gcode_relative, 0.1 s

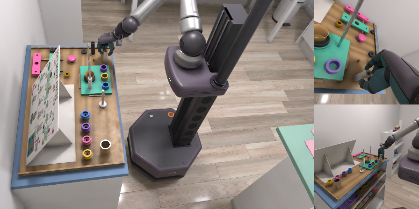R 432 -201 73, 0 0 -100, 94 -35 0, 16, tips 15 25 124, 15 69 125, 7 43 74, -10 40 66, -21 39 60. Base. Camera 546 880 1116, -25 -55 -79, -97 19 17

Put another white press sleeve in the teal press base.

G91 G1 X0.0 Y0.0 Z0.0 A0.0 B0.0 C0.0 S11.9
M100 (index) 0.1 -1.7 0.0
